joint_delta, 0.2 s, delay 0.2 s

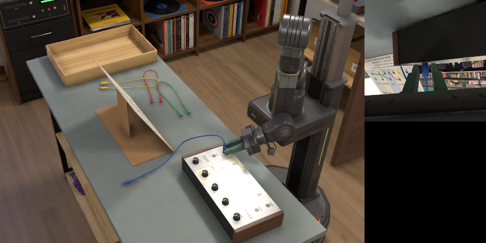R joints -42 46 128 -107 61 -6, 464 139 946, 79 -42 -45, 47 88 0, 22. Torso joints 492. Base. Camera 1241 1157 2118, -39 -67 -63, -87 50 0

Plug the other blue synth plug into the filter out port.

R450461534510499506500 B500500500
